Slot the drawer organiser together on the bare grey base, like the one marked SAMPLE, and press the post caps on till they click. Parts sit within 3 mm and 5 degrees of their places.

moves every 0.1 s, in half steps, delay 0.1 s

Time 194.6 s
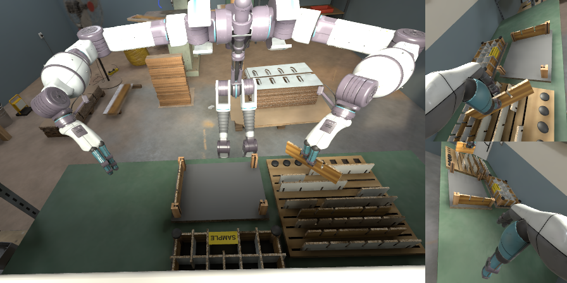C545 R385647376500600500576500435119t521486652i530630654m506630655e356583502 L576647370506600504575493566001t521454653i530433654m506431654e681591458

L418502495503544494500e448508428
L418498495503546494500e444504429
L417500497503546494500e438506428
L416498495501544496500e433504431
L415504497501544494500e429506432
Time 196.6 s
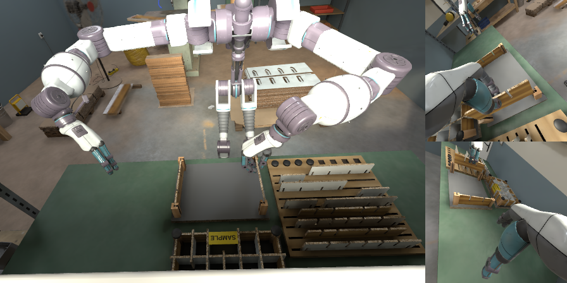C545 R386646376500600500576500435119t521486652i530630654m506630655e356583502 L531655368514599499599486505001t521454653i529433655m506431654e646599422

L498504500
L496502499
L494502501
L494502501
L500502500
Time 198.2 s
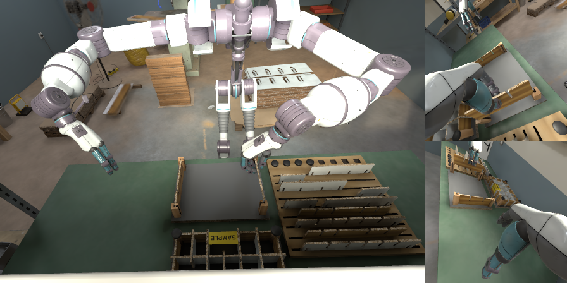C545 R385647376500600500576500435119t521486652i530630654m506630655e356583502 L531656369514599500599486506001t521454653i529433655m506431654e646600423

hold
L498500500502502500500
L498500500
hold
L500500498
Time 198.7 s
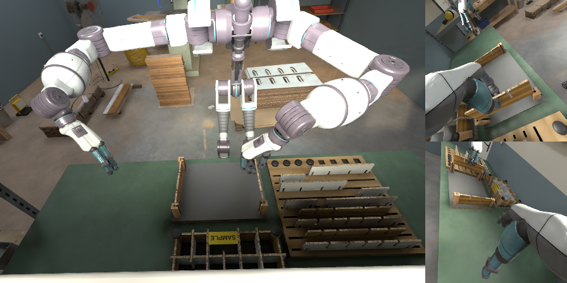C545 R385647376500600500576500435119t521486652i530630654m506630655e356583502 L531657368514599502599486504001t521454653i529433655m506431654e645601422

hold
hold
hold
L508500499500498510500e520506516
L518500501500498522500e537518531
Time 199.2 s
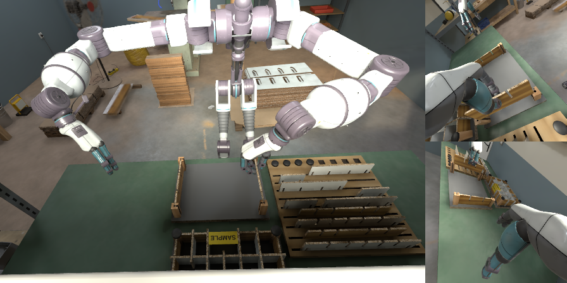C545 R385647376500600500576500435119t521486652i530630654m506630655e356583502 L531657368513599502599487505001t521454653i529433655m506431654e645601422

L524502500501500527500
L520506502500500524500
L512510500499500518500
L506520499500500510500
L502534498
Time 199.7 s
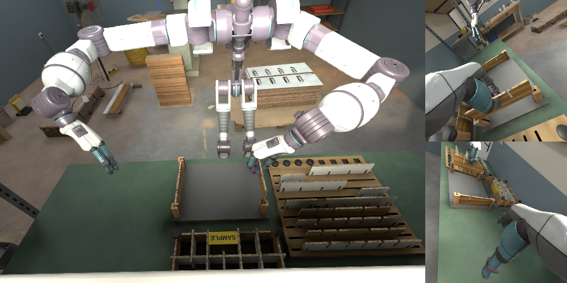C545 R386646376500600500576500435119t521486652i530630654m506630655e356583502 L534659368493600502600507505001t521454653i529433655m506431654e654607430

L500544500500500502500
L500550500
L500546500e497516504
L500538500e498510502
L500524500
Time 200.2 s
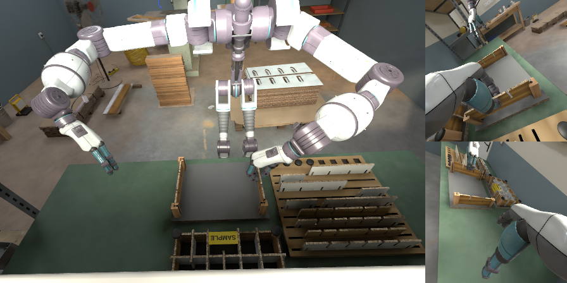C545 R385647376500600500576500435119t521486652i530630654m506630655e356583502 L534670368492600502600508505001t521454653i529433655m506431654e654613432

L500516500
L500510500
L500506500
hold
hold
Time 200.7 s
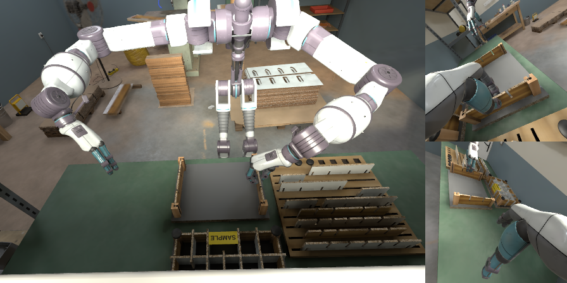C545 R385647376500600500576500435119t521486652i530630654m506630655e356583502 L534674368492600502600508505001t521454653i529433655m506431654e653615433

hold
Lt502492498i500506498m500502500
Lt501497499i500502499m500501500
Lt500501500i500499500m500499500
L500502500
Lt500501500i500499500m500499500
Li500499500m500499500
Lt500503500i500497500m500497500
Lt500505500i500494500m500495500
Lt500504500i500494500
Lt500501500
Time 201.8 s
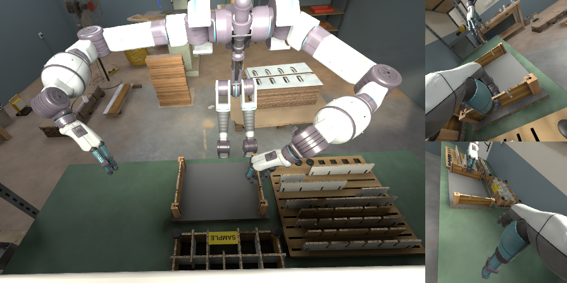C545 R385647376500600500576500435119t521486652i530630654m506630655e356583502 L534674368492600502600508505010t521458653i529429655m506427654e653615433

L500496500
L500482500
L500464498
L507440495500496500500
L517426485500490500500e516460501
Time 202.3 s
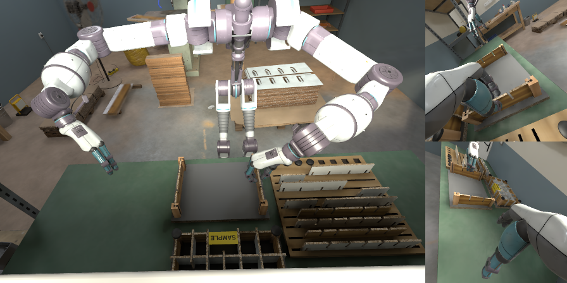C545 R385647376500600500576500435119t521486652i530630654m506630655e356583502 L534670368492600502600508505014t521460653i529424655m506425655e654613432

L545442461500474500500e527460511
L572470440500456498500t500499500i500501500e537470523
L584492428500446498500e537478529
L585496424500444500500e532480526
L582496425500444500500e528480523
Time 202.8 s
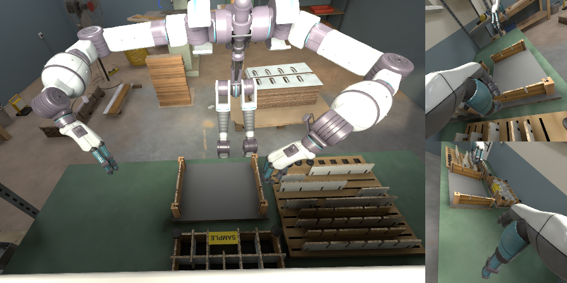C545 R385646376500600500576500435119t521486652i530630654m506630655e356583502 L550658354493600500592507539013t521459653i529425655m506425655e663604437

L582502427498442498500
L582498425498442498500
L582500427498444498500
L582500425498442498500
L582500425498442498500
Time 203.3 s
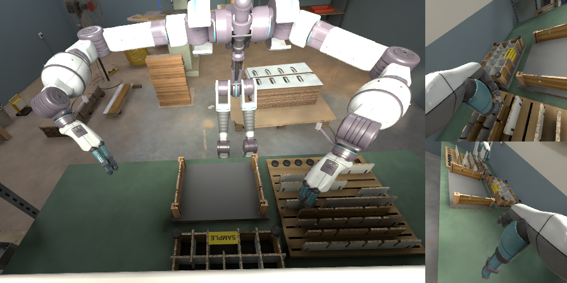C545 R385647376500600500576500435119t521486652i530630654m506630655e356583502 L570658335494600497564506577013t521459653i529425655m506425655e666601440

L582500425498442498500e492490490
L582502427500444498500
L580506427500446498500
L573518432501450496500
L556534447499466496500
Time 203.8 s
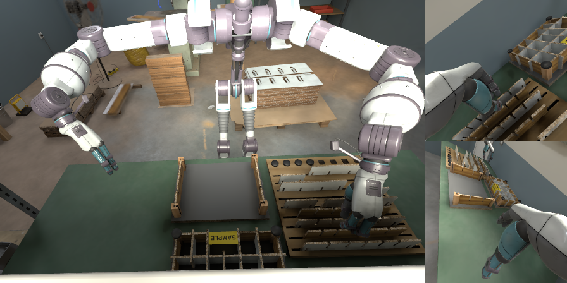C545 R385647376500600500576500435119t521486652i530630654m506630655e356583502 L592658315497600496516504599013t521459653i529425655m506425655e663600437

L534548467498482498500
L517550487e493516495
L503536496
L498518500
L498506500
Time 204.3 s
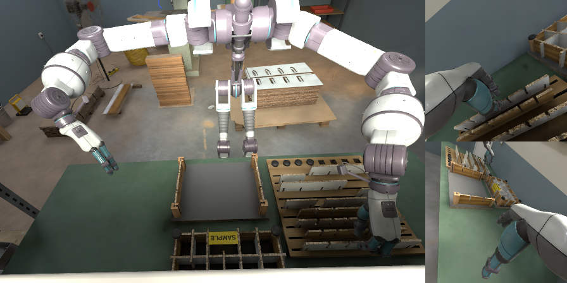C545 R385647376500600500576500435119t521486652i530630654m506630655e356583502 L601668306499600496499504600013t521459653i529425655m506425655e659604434

hold
hold
L500516500498500498500
L502532500
L502540500
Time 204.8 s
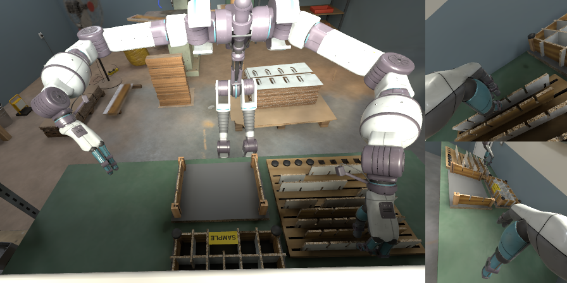C545 R385647376500600500576500435119t521486652i530630654m506630655e356583502 L601671306500600495499505600013t521459653i529425655m506425655e659606434

L500532500t500499500i500503500m499502500
L500518500t500495500i500506500m499505500
Li500507500m500505500
Lt500496500i500507499m500506500
Li500504499m500506500
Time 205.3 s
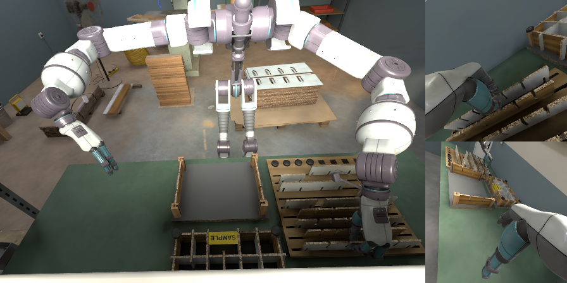C545 R385647376500600500576500435119t521486652i530630654m506630655e356583502 L601677306500600495500505600004t521455653i529431655m506430655e658608434

Lt500501500i500502499m500505500
Lt501495498i500504498m500500499
L500502500t501489497i500507498m500500498
L500498500t502485496i500508498m500501498
L500482500t501487496m501503498
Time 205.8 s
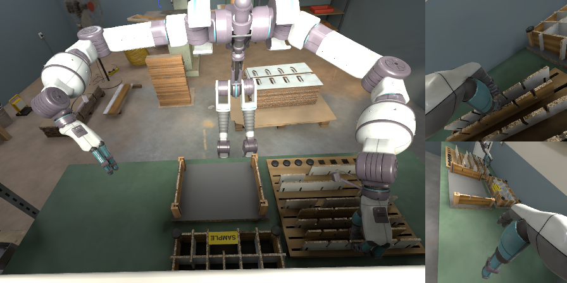C545 R385647376500600500576500435119t521486652i530630654m506630655e356583502 L601677306500600495499505600002t521455653i530433655m505432654e658608434

L500460500i500509497
L500426500e510464500
L496402501m500503499e512452500
L484392511500504500500e512454502
L469402523500510500500e511462504
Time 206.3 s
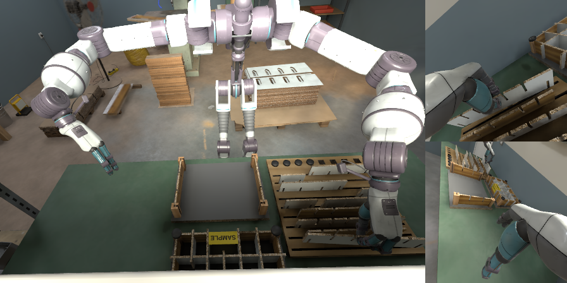C545 R385646376500600500576500435119t521486652i530630654m506630655e356583502 L601662306500600494499506600001t521454653i531433655m506431654e660601434

L452434532500526500500e511474506
L438472540502542500500e511490508
L438494540502550500500e509500508
L445498535500554500500e505502505
L447500533500556502500e502504502
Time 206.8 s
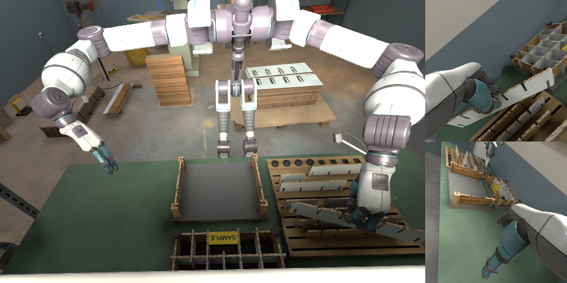C545 R385647376500600500576500435119t521486652i530630654m506630655e356583502 L586648316499600495532505595001t521454653i531433655m506431655e664596436

L447502535502556502500
L447502535502554500500
L447500535502554500500
L447500535502554502500
L445502535502554502500
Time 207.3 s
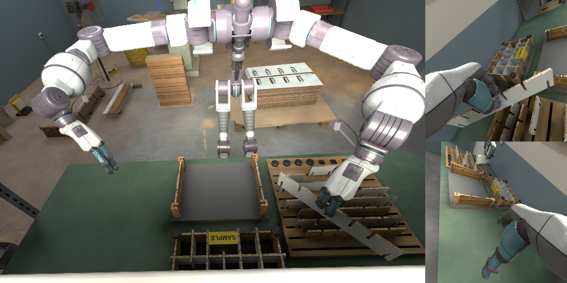C545 R385647376500600500576500435119t521486652i530630654m506630655e356583502 L574648325497600496571505570001t521454653i531433655m506431655e662598435

L445502533502556500500e470512474
L445502533502556500500e464510471
L445500533502554500500e461512471
L445500535502554500500e457512468
L445504535502554500500e453512465
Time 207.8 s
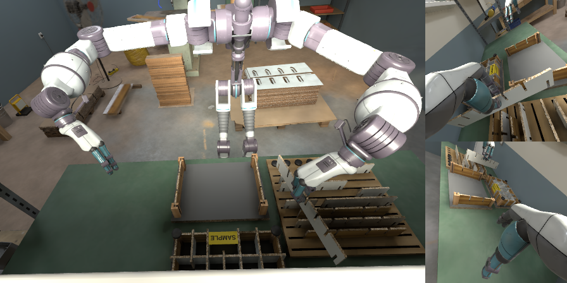C545 R385646376500600500576500435119t521486652i530630654m506630655e356583502 L558647336495600499597505522001t521454653i531433655m506431655e652602427

L445504535502554500500e448510462
L445502535502556500500t502488497m500505498e444506462
L443500535502556500500
L443502535502554498500
L443502535500554498500
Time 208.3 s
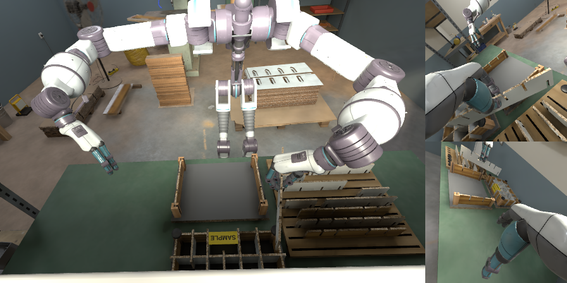C545 R385647376500600500576500435119t521486652i530630654m506630655e356583502 L543648346495600502596505471001t521454653i531433655m506431655e637604418

L445502535500554498500
L445502535502554498500e431494465
L443500537502554498500e429490467
L443500535500554500500e426492469
L443502537500556500500e426496471
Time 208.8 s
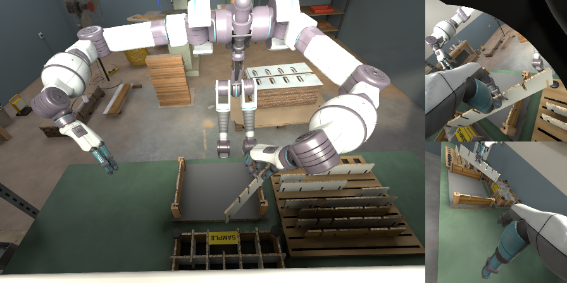C545 R385647376500600500576500435119t521486652i530630654m506630655e356583502 L531648355497600504573505432001t521454654i531433655m506431655e623604411

L445502537502554498500e424496472
L445500537502554498500e423492476
L443498535500554498500e425474476
L438500538498554498500e427456477
L435504543500550498500e429444479
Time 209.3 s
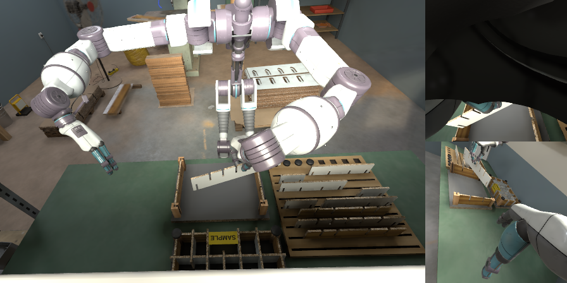C545 R385647376500600500576500435119t521486652i530630654m506630655e356583502 L515648366500600505525505403001t521454654i531433655m506432655e600598404

L431504545500538500500e436442484
L435512543500522500500e447466491
L454520532500510500500e466496496
L477522516e482510499
L493514505
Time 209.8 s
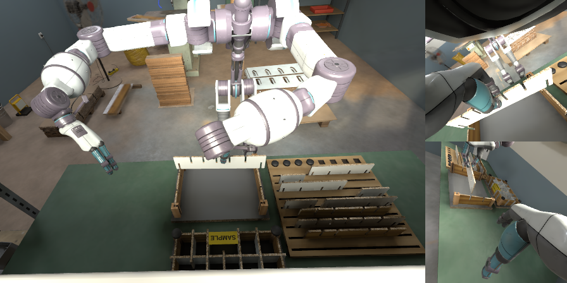C545 R385647376500600500576500435119t521486652i530630654m506630655e356583502 L500651376502600505500505400001t521454654i531433655m506431655e588591402

hold
hold
hold
hold
hold
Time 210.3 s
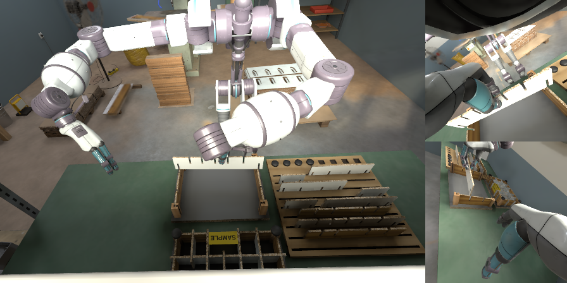C545 R385647376500600500576500435119t521486652i530630654m506630655e356583502 L499653377501600505501505400001t521454654i531433655m506431655e587592402

L500502500504494503500
L500504500506488503500
L502506498
L500506500
hold
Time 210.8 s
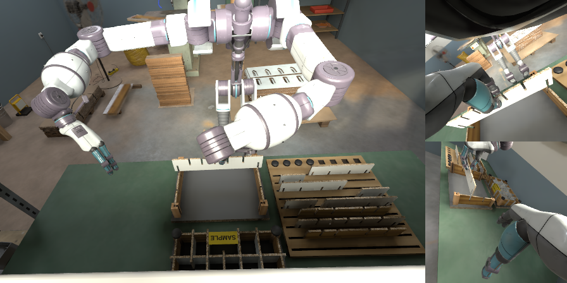C545 R386647376500600500576500435119t521486652i530630654m506630655e356583502 L499654377500600508506508400001t521454654i531433655m506431655e589594402

hold
hold
Lt503488496
hold
hold
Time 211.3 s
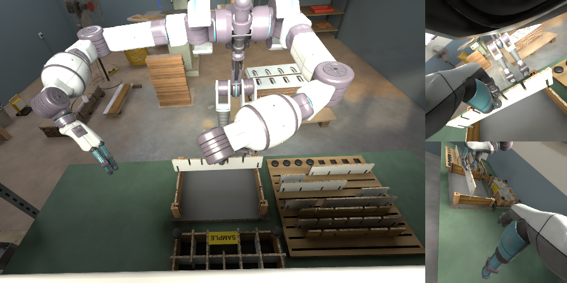C545 R385647376500600500576500435119t521486652i530630654m506630655e356583502 L499654377500600507506507400001t522454653i531433655m506432655e589594402

L502498500500498500500
hold
L502504498
L502512498
L500520500
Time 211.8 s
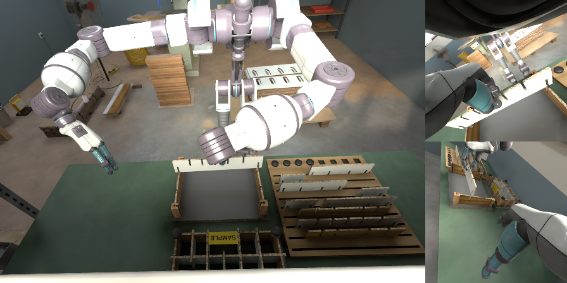C545 R385647376500600500576500435119t521486652i530630654m506630655e356583502 L499655377500600507507507401001t522454653i531433655m506432655e589594402

L500524500
L500528500e498510500
L500530500e498510502
L500528500e498512502
L500522500e498510502
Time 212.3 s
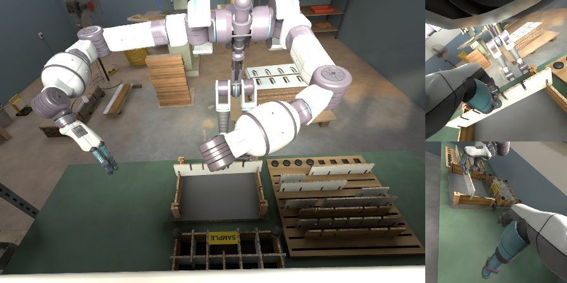C545 R385646376500600500576500435119t521486652i530630654m506630655e356583502 L499663377500600508507508401001t522454653i531433655m506432655e588598403

L500520502e500510502
L500514500e500506502
L500510500
hold
hold
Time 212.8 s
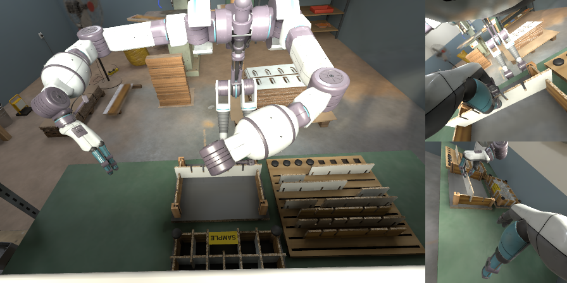C545 R385647376500600500576500435119t521486652i530630654m506630655e356583502 L499666377500600508507508401001t522454653i531433655m506432654e588600403

hold
L500492500
L500486500
L500486500
L500490500
hold
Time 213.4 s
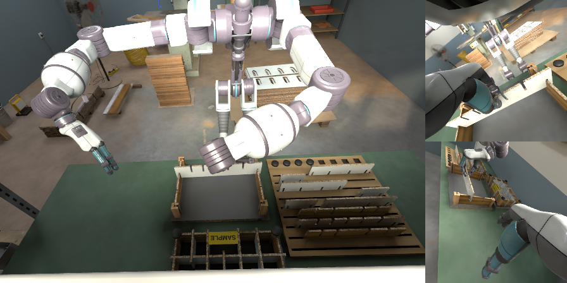C545 R385647376500600500576500435119t521486652i530630654m506630655e356583502 L499664377500600507507507400001t522454653i531433655m506432654e588599403

L500496500
hold
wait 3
L500502500502502500500
L500504502
L498504502
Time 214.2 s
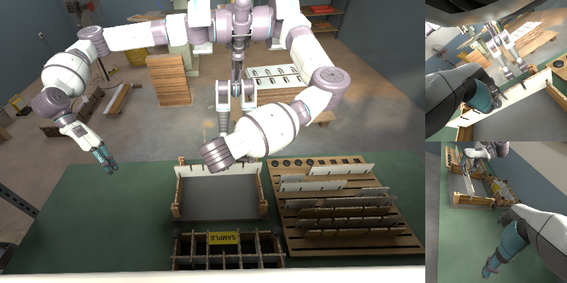C545 R385647376500600500576500435119t521486652i530630654m506630655e356583502 L499664377500600508506508401001t522454653i531433655m506432654e588599403

L500504500500502500500
L500510500
L500514502
hold
L500502500
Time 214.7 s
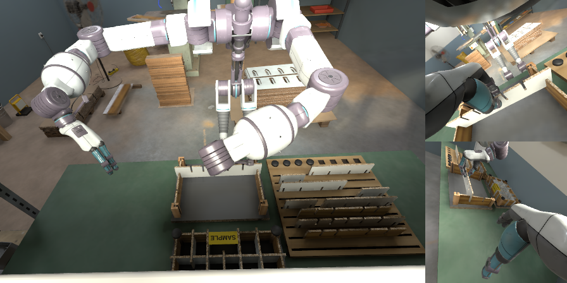C545 R385647376500600500576500435119t521486652i530630654m506630655e356583502 L499666377500600509505509400001t522454653i531433655m506432654e587600403

Lt501487496i499509497
hold
hold
hold
L500512500
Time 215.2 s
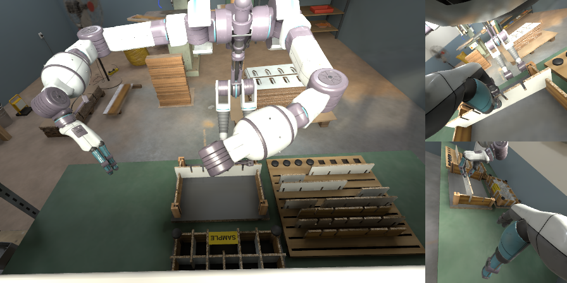C545 R385647376500600500576500435119t521486652i530630654m506630655e356583502 L499666377500600508505508400001t521454653i530433655m506432654e587601403

L500524500e498508500
L500530500e498510502
L500526498e498510502
L500518500e498508502
L500514500
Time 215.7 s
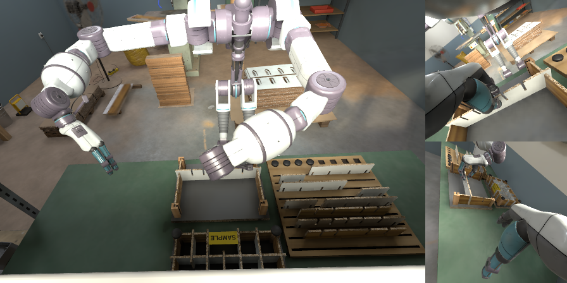C545 R385646376500600500576500435119t521486652i530630654m506630655e356583502 L499672377500600508505508400001t521454653i530433655m506432654e586603403

hold
L500502500
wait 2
Lt501491497i499506497m500503499
Lt500497499i500502499m500501499
Lt500501500i500499500m500499500
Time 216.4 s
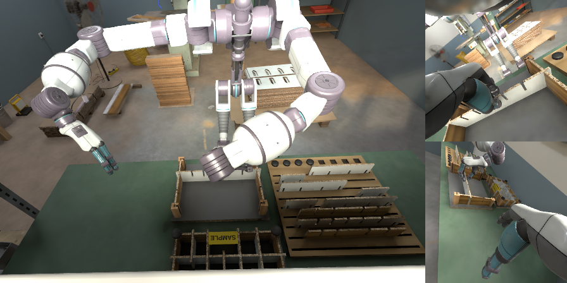C545 R385647376500600500576500435119t521486652i530630654m506630655e356583502 L499673377500600508505508400001t521455653i530433655m506432655e586604403

hold
L500502500t500501500i500499500m500499500
Li500499500m500499500
Lt500503500i500497500m500497500
Lt501506500i500493500m500494500
Lt501504500m500495500
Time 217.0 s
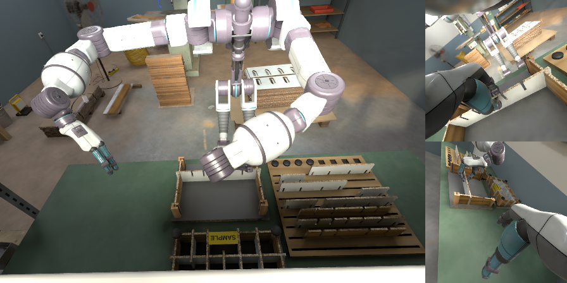C545 R385647376500600500576500435119t521486652i530630654m506630655e356583502 L499674377500600508505508400008t521458653i530430655m506429655e586604403

Lt500501500
L500496500
L500480500
L502460498500498500500t500499500
L514438492500494500500i500500499e523466496
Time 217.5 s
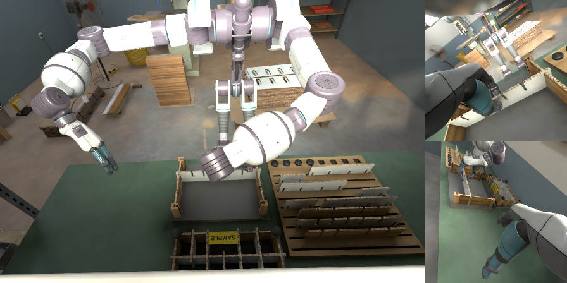C545 R385647376500600500576500435119t521486652i530630654m506630655e356583502 L499671377500600508505508400015t521460653i530424655m506424655e587602403

L529428485500486500500e539460497
L552444473500468500500e568474506
L570474462500450500500i500501500m500501500e593492515
L576494459502442500500e602502522
L574500458500440500500e603504526
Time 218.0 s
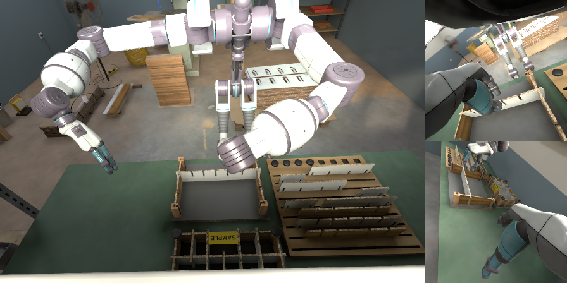C545 R385647376500600500576500435119t521486652i530630654m506630655e356583502 L509658371498600507528507404014t521459653i530425654m506425655e601596404

L570498460500438502500e602502532
L569500464500438502500e599502536
L569498464500440500500e595500539
L569502464500440500500e588500540
L570502462498438500500e588496544
